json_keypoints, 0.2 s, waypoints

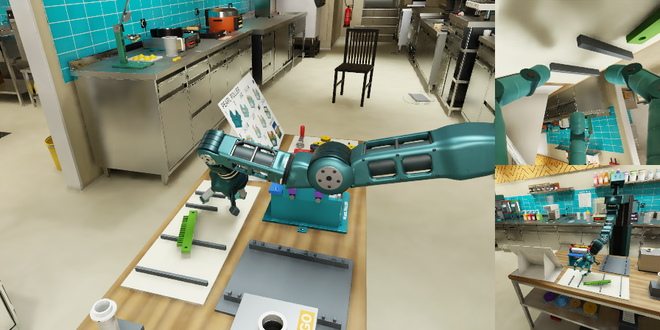R 720 142 68, 65 -23 -72, 70 54 47, 65, tips 0 -41 153, 35 20 152, -35 20 152. Base. Camera 69 715 603, 60 -65 -47, -74 -67 -3
{"arm": {"points": [641.7, 169.5, 154.6, 690.4, 119.3, 48.2, 750.0, 164.9, 87.8], "thumb": [0.0, -40.8, 152.6], "index": [35.3, 20.4, 152.3], "middle": [-35.1, 20.3, 152.5]}, "base": [0.0, 0.0, 0.000]}

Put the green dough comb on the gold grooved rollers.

{"arm": {"points": [633.6, 197.2, 151.7, 681.1, 151.2, 43.0, 744.6, 170.3, 95.7], "thumb": [0.0, -40.8, 152.5], "index": [35.7, 20.0, 152.2], "middle": [-35.0, 20.1, 152.4]}}
